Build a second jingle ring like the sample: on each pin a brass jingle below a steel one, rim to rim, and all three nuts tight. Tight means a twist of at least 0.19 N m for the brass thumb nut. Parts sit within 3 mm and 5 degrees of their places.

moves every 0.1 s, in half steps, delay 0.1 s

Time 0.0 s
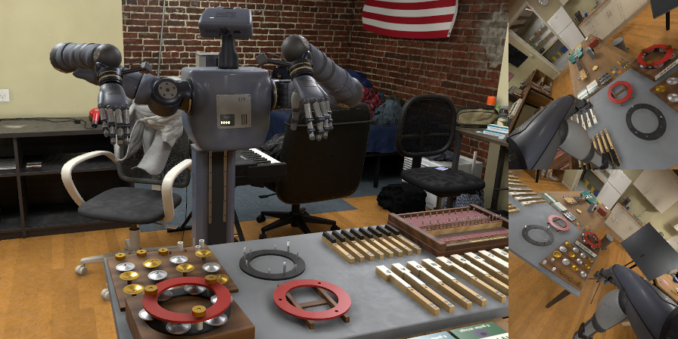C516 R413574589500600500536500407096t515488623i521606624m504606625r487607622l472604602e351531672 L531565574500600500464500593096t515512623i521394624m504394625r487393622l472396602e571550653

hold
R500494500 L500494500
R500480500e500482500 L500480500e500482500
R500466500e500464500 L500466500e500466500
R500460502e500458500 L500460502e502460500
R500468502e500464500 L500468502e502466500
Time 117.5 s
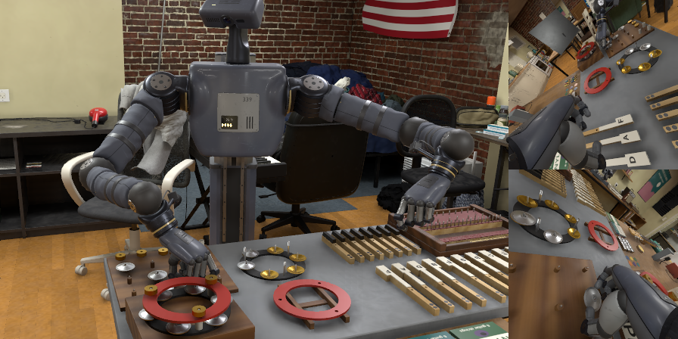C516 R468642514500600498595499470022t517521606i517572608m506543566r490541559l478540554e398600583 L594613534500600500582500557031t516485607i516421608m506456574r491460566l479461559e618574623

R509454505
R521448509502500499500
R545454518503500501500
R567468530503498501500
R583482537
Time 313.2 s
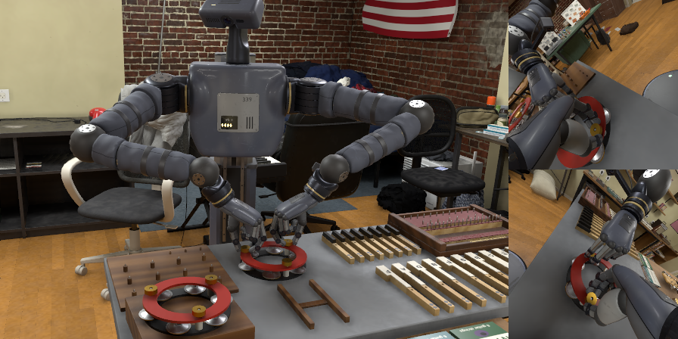C516 R496635552499600500600501505014t515532624i524561624m505562624r490540563l479540556e397576570 L524635565500600500600500508015t515469624i524439625m506439625r490460561l479460555e611560605

R501522502i497488496m501488495r500500497l500500498 L500500500502546499500t501482494l500500498
R500522500t502529488m501489496l500500498 L500500500500546500500t501480493r500499497l500499498
Rt503530488r500501497l500500498 L500500500500546500500t500482494i498509497m500506497
Rt503530488i498490497l500501498 L500500500502546499500t499481494i498510497m500507497l500499499
Rt503529488m500490496 L500500500502546499500t499479493i498511496r499499499l500499499e472504470
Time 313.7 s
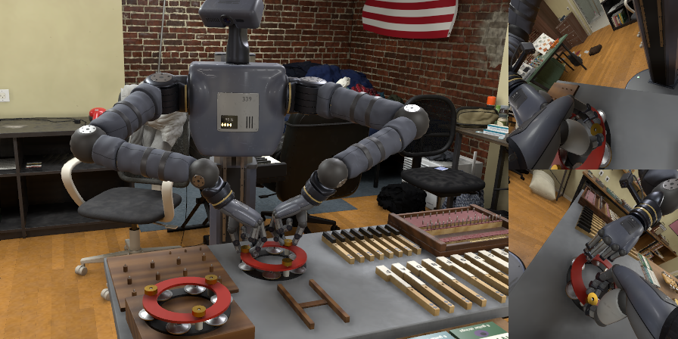C516 R497636552500600499600500505015t516530624i524559624m506561624r490540558l479541553e398576570 L524635565500600499594500466015t517469624i524439626m505439625r490459557l479460552e605562598

Rt502528489i498491497r499501499l500501499 L500500500500548500500t499478492m500508496
R498520501501500502500 L500500500500548500500t498479493m501507497r500498499l500499499
Rt502527490m499491497r500501499 L500500500502546499500e468498470
Rr500501499 L500500500502546499500
L500500500499546498500
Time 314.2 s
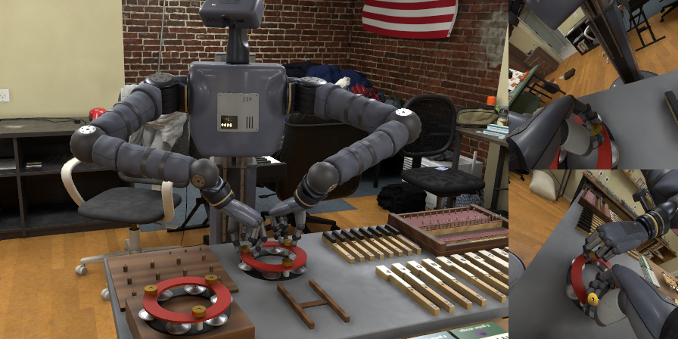C516 R497636552501600500600499505015t516530624i524559624m506561623r490542557l478542551e397577570 L524635565499600500571500429015t518469624i524439626m506440625r490457556l478458551e598564591

L503500501499546498500t495479492
L502500499500548500500
L499500498502548499500e462494472
L498500496501546497500t493478492r499500500
L498500496499546498500
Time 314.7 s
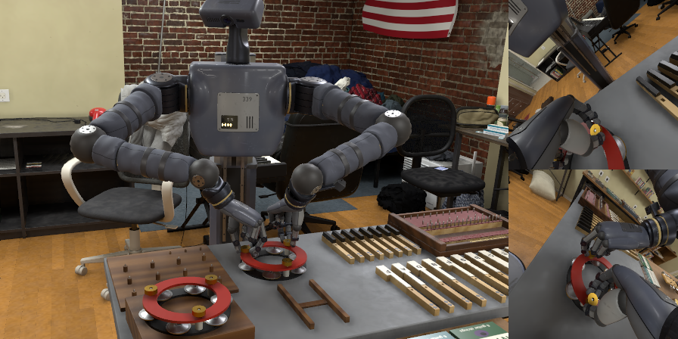C516 R497636552501600500600499505015t516530625i523558624m505561623r490542556l478542551e397577570 L524635565500600500530500405013t521469624i524440625m506440625r490457556l478458551e587563583

L497500497500546500500t490478492m500508496
L497500497500546500500
L497500497499532498500t487480492i498508497m500509496
L497500499499514498500
hold
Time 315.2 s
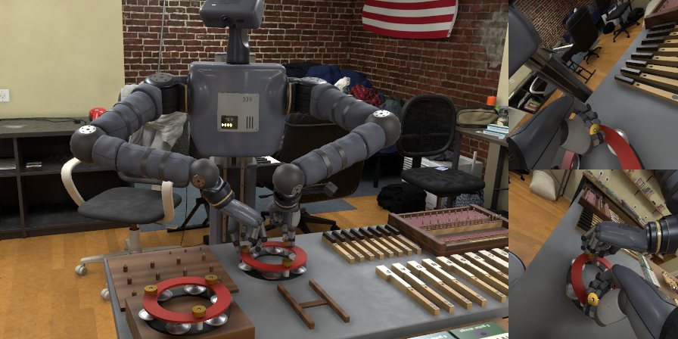C516 R497636552501600500600499505015t516530625i523558624m505561623r490542556l478542551e397577570 L524635565500600500497500400012t522467624i524441625m506439625r490457556l478458551e582563580

hold
L497500497498496501500t489482494i499507498m500508497e499492498
L497500497498490501500t495493498i500503499m500503499
L497500499500488500500t500501500i500499500m500499500
R497518499 L497500499500488500500t500502500i499498500m500498500
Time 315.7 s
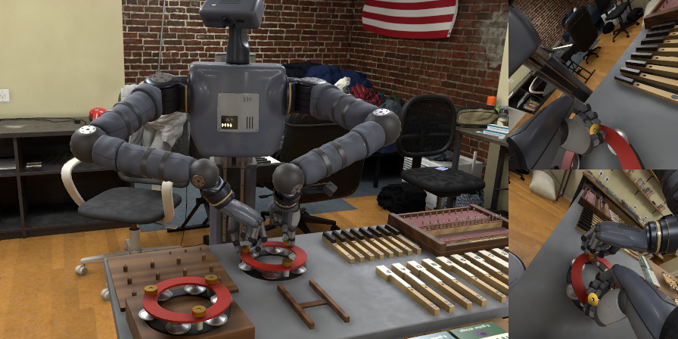C516 R497636552501600500600499505015t516530625i523558624m505561623r490542556l478542551e397577570 L524635565500600500500500400013t522468624i524440625m506439625r490457556l478458551e582563580

R497510499 L497500497500492500500t499503500i499497500m500497500
R497502499 Lt499503500i500497500m500496500
R499502498 Lt496506500i500493500m500495500r500501504l500501503
R500502500 Lt493505500i500493500m500495500
Lt494503500r501503504l501502506
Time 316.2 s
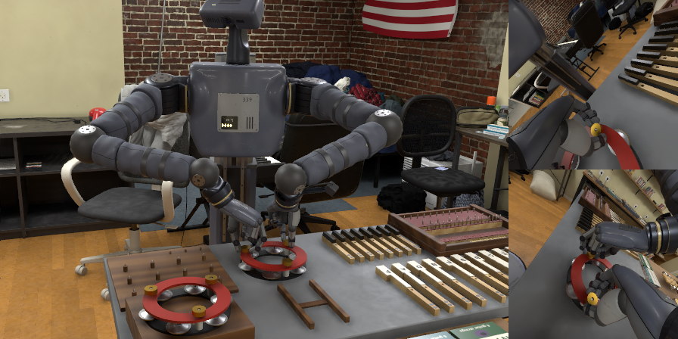C516 R497635552500600500600500505015t516531624i523560624m505562624r490542556l478542551e397576570 L524635565500600500505500400026t521474624i524433625m506433625r490458558l478459552e583563580

Rt502525491r500501500 Lt496500500i500499500r500501505l500501503
Lr500501505
Rt502524491i498491497 Lr500500504l500500502
Rt501513496i499495498m500495498 L500494500t499500500
R499500498500498500500t500501500i500499500m500499500r500499500 L502482499r500500502
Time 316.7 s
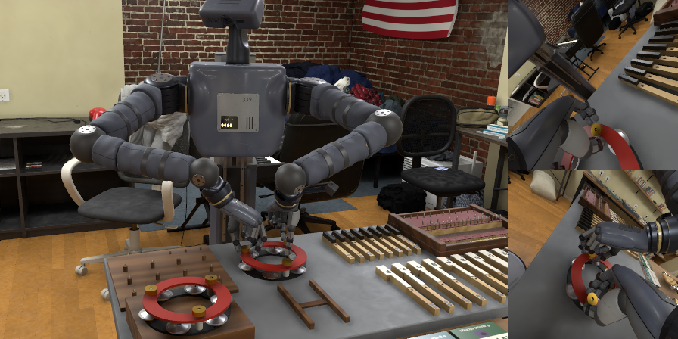C516 R497635552500600500600500505015t516531624i523560624m505562624r490543556l478542551e397576570 L524635565500600500505500400030t516476624i524431625m506431625r490460565l478460557e583563580

R499498498500496500500t500499500i500501500m500501500 L502470499500496500500i500499500r500500501l501500501
R499496498500492500500t500498500i500503500m500503500 L503462497500488500500l501500501
R499496498500474500500t500497500i500504500m500504500 L504468494500480500500
R499496498500446500500t500495499i500505500m500505500r500499502l500499501 L506482493500472500500l500501501
R500498500501428502500t500497500i500505501r500497503l500500503 L507492491500468500500e523492514
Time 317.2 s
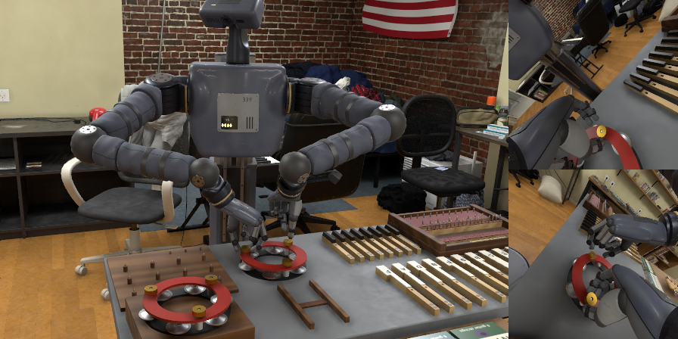C516 R497635552500600500598500521023t516527625i524564625m505566624r490542556l478542551e401577569 L525627564500600500516500401030t515476624i524430625m506431625r490460566l479460559e587560582

R501500502500422500500t499499500i500503501m501501501r500499506l500499504 L510498487500464500500e521496513
R502500499500438500500 L509500485500464500500e521500515
R500500500500470500500r500500503l501497504 L507500486500464500500e521500515
Rr500500502l501498503 L505498487500464500500e521498515
Rr500500502l501499503 L505498487500464500500
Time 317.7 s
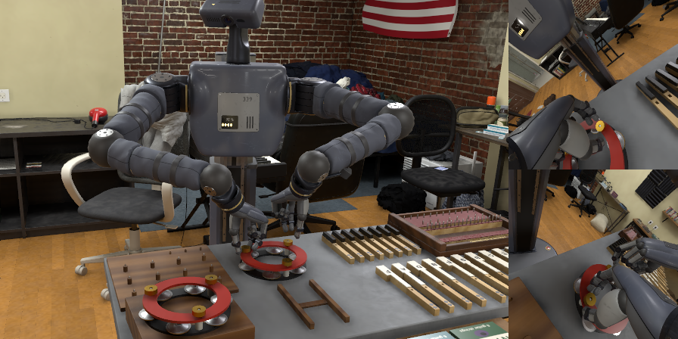C516 R497634552500600500576500565028t515525625i524568626m506568625r490540563l478540556e410578566 L527626561500600500545500411030t515476624i524430625m506431625r490460566l478461559e592559585

Rr500500502 L507498486500464500500
Rr500500502 L507500486500464500500
Rm500501500l500500501 L506500484500464500500
L504500483498464501500
L504498483498464501500
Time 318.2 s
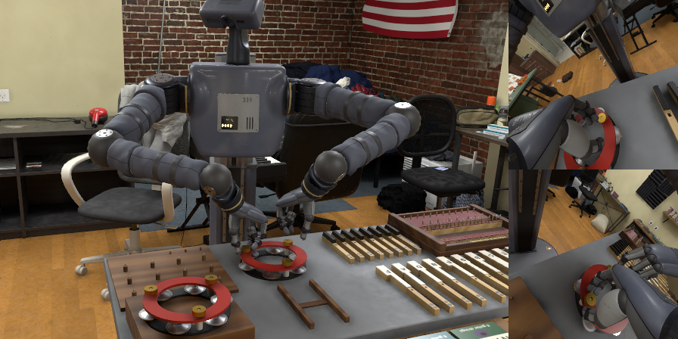C516 R497634552500600500576500565028t515525625i524568626m506568625r490540566l479539559e410578566 L528626556500600500575500434030t515476624i524430625m506431625r490460566l478461559e598559591

L502498484500464500500e518494516
L502498484500464500500e514494513
L501498482500464500500e514492513
L501500482498464501500
L500500480498464501500
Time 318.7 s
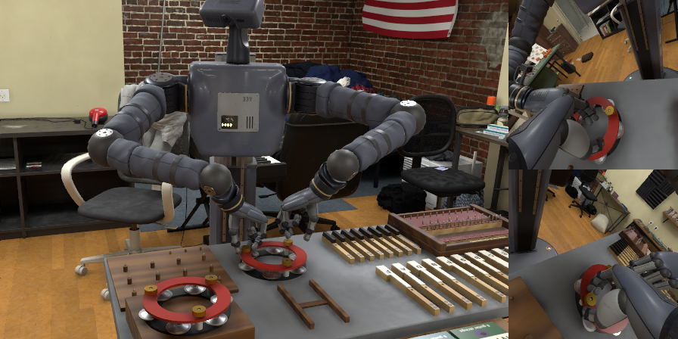C516 R497634552500600500576500565028t515525625i524568626m506569625r490540566l479539560e410578566 L529625552500600500592500460030t515476624i524430625m506431625r490460566l478461559e602558594

L499500483500464500500
L497502484500464500500
L497502482500464500500
L497502482500464500500e508488508
L495502483498464501500e508486508
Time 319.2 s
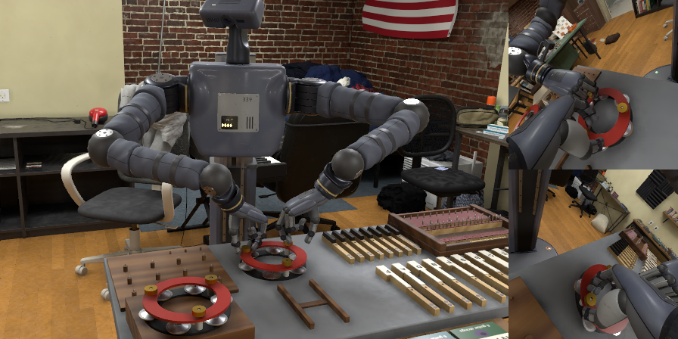C516 R497634552500600500576500565028t515525625i524568626m506569625r490540566l479539560e410578566 L529626547500600500600500494030t515476624i524430625m506431625r490460566l478461559e605558597

L493502483498464501500e508488508
L494504485500464500500e503486503
L494504485500464500500
L491502484500464500500
L492502486500464500500
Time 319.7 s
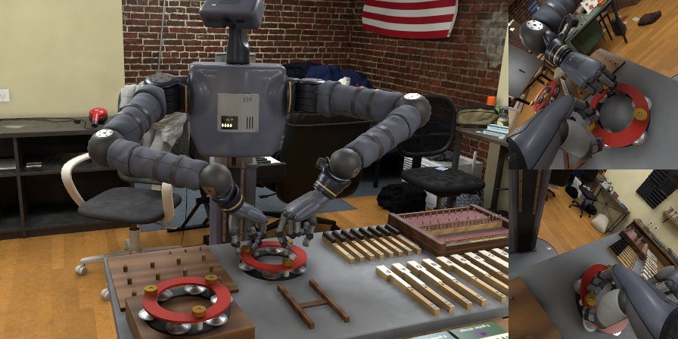C516 R497634552500600500576500565028t515525625i524568626m506569625r490540566l479539560e410578566 L527627542500600500595500531030t515476624i524430625m506431625r490460566l478461559e605553597

L492502486500462500500
L490504487500462500500
L491504489500464500500e486470487
L491502489500464500500e486476487
L489502489500464500500
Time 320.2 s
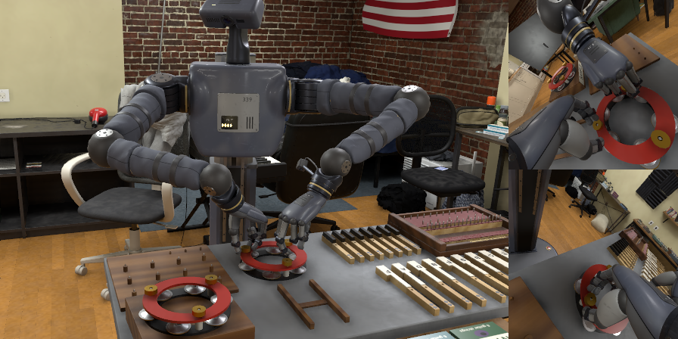C516 R497634552500600500576500565028t515525625i524568626m506569625r490540566l479539560e410577566 L525628538500600501579500562030t515476624i524430625m506431625r490460566l478461559e602546595

L489504489500462500500
L492504490500464500500
L494504490499466498500
L492504492497474499500
L494504496498482501500
